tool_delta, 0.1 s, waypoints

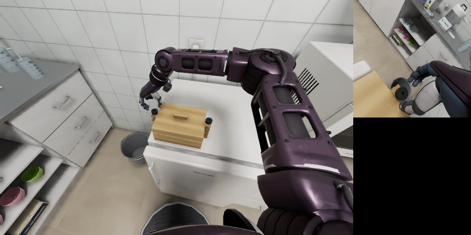R -97 374 376, 15 99 0, -99 15 -1, 38, tips 12 14 104, 20 65 106, 5 64 105, -8 34 55, -18 33 50. Base. Camera 513, 0 77 64, 100 0 0

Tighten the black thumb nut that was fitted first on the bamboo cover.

R499498500500500501501t500499500i500500500m500500500r500500500l500500500 B500500500
